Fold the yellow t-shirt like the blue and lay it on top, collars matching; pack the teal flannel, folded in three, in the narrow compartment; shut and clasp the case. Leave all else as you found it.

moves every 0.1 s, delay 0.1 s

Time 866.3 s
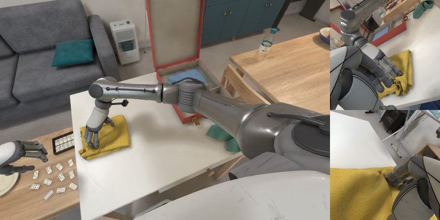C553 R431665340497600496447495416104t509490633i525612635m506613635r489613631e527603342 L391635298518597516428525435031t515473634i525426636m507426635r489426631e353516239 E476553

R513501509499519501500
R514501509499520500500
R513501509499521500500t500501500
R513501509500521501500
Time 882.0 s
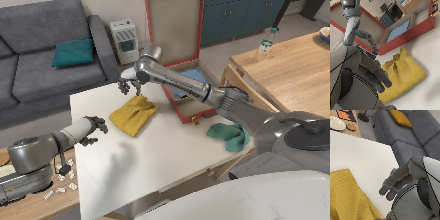C553 R460640383500600501404500527040t514523634i525579635m507579635r489579631e561610339 L435642327513595528449531420031t515473634i525426636m507426635r489426631e354584233 E476553

hold
hold
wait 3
L500500499
hold
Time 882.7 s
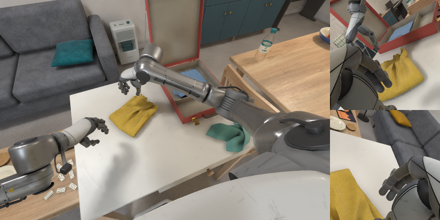C553 R460640383500600501404500527040t514523634i525579635m507579635r489579631e561610339 L436642327516595526451531418031t515473634i525426636m507426635r489426631e354584233 E476553

L500500499
hold
hold
R499499498500499500500t500502500i500498500m500498500r500498500 L502499500t500502500i500498500m500498500r500497500
R497499497500497500500t500504500m500499500 L504499502i500497500m500497500
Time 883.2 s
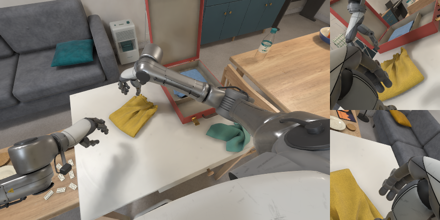C553 R460640383500600501404500527039t514523634i525578635m507578635r489579631e560610339 L436643327516595526451531418031t515473634i525426636m507426635r489425631e354585233 E476553

R494500494500495500500t500501500i500499500m500499500 L507499504499499500500
R491500492500493499500t500503500i500498500m500499500 L511500506t500501500
R488500490500490499500t500499500i500499500 L514501508499499501500
R485500488500487499500 L516501509498499502500
